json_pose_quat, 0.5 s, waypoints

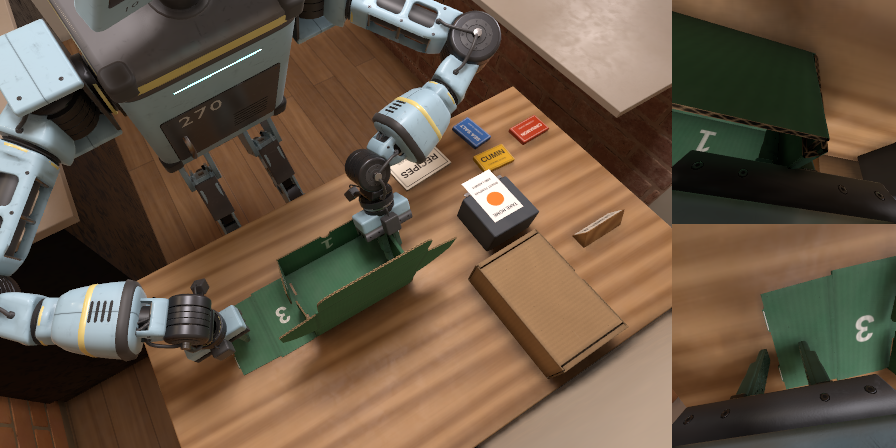R 451 -243 795, 1 9 -100, 8 99 9, 41. L 491 140 811, 52 -5 -85, 8 100 -1, 13. Base. Camera 765 -144 1668, -42 23 -88, 57 82 -6
{"right": {"position": [0.451, -0.243, 0.795], "rotation": [0.003, 0.039, 0.998, 0.046], "gripper": 0.041}, "left": {"position": [0.491, 0.140, 0.811], "rotation": [0.273, 0.036, 0.961, -0.015], "gripper": 0.013}, "base": [0.000, 0.000, 0.000]}

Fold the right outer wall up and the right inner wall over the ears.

{"right": {"position": [0.450, -0.229, 0.802], "rotation": [0.002, 0.049, 0.997, 0.052]}, "left": {"position": [0.494, 0.142, 0.802], "rotation": [0.280, 0.033, 0.960, -0.010]}}
